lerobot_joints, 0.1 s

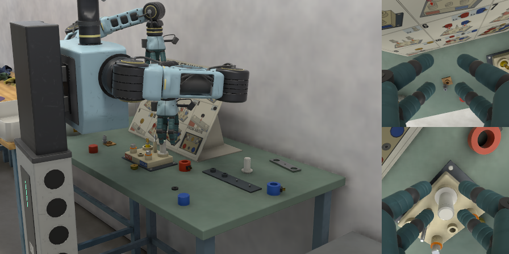R joints 84 19 -92 121 -97 90 52, 303 8 860, 0 0 -100, -64 -77 0, 28, tips 19 -22 131, 19 22 131, -19 22 131, -19 -22 131. L joints 114 69 -90 115 -73 106 -52, 402 284 1033, 0 0 -100, -17 -99 0, 24, tips 19 20 131, 19 -20 131, -19 -19 131, -19 19 131. Torso joints 624. Base. Camera -462 -1439 1354, 49 83 -27, 86 -51 -1
{"right_j1.pos": 84.3, "right_j2.pos": 18.5, "right_j3.pos": -91.5, "right_j4.pos": 120.8, "right_j5.pos": -96.8, "right_j6.pos": 89.8, "right_j7.pos": 51.8, "right_grip.pos": 25, "right_thumb_x.pos": 18.7, "right_thumb_y.pos": -22.0, "right_thumb_z.pos": 130.8, "right_index_x.pos": 18.6, "right_index_y.pos": 21.7, "right_index_z.pos": 131.3, "right_middle_x.pos": -18.6, "right_middle_y.pos": 21.6, "right_middle_z.pos": 130.9, "right_ring_x.pos": -18.6, "right_ring_y.pos": -21.8, "right_ring_z.pos": 131.3, "left_j1.pos": 113.6, "left_j2.pos": 68.8, "left_j3.pos": -90.2, "left_j4.pos": 114.6, "left_j5.pos": -72.8, "left_j6.pos": 105.8, "left_j7.pos": -51.6, "left_grip.pos": 21, "left_thumb_x.pos": 18.6, "left_thumb_y.pos": 19.9, "left_thumb_z.pos": 131.0, "left_index_x.pos": 18.6, "left_index_y.pos": -20.0, "left_index_z.pos": 131.2, "left_middle_x.pos": -18.6, "left_middle_y.pos": -19.5, "left_middle_z.pos": 131.2, "left_ring_x.pos": -18.6, "left_ring_y.pos": 19.2, "left_ring_z.pos": 131.3, "t1.pos": 624.3, "forward.pos": 0.0, "left.pos": 0.0, "turn_left.pos": 0.0}

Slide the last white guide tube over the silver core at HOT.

{"right_j1.pos": 85.5, "right_j2.pos": 18.3, "right_j3.pos": -89.7, "right_j4.pos": 120.9, "right_j5.pos": -94.6, "right_j6.pos": 91.2, "right_j7.pos": 52.0, "right_grip.pos": 25, "right_thumb_x.pos": 18.7, "right_thumb_y.pos": -21.4, "right_thumb_z.pos": 130.7, "right_index_x.pos": 18.6, "right_index_y.pos": 22.4, "right_index_z.pos": 131.5, "right_middle_x.pos": -18.6, "right_middle_y.pos": 21.9, "right_middle_z.pos": 131.0, "right_ring_x.pos": -18.6, "right_ring_y.pos": -22.1, "right_ring_z.pos": 131.3, "left_j1.pos": 113.6, "left_j2.pos": 68.8, "left_j3.pos": -90.2, "left_j4.pos": 114.6, "left_j5.pos": -72.8, "left_j6.pos": 105.8, "left_j7.pos": -51.6, "left_grip.pos": 21, "left_thumb_x.pos": 18.6, "left_thumb_y.pos": 20.0, "left_thumb_z.pos": 131.8, "left_index_x.pos": 18.6, "left_index_y.pos": -20.0, "left_index_z.pos": 131.2, "left_middle_x.pos": -18.6, "left_middle_y.pos": -19.1, "left_middle_z.pos": 131.4, "left_ring_x.pos": -18.6, "left_ring_y.pos": 19.5, "left_ring_z.pos": 131.3, "t1.pos": 624.3, "forward.pos": 0.0, "left.pos": 0.0, "turn_left.pos": 0.0}
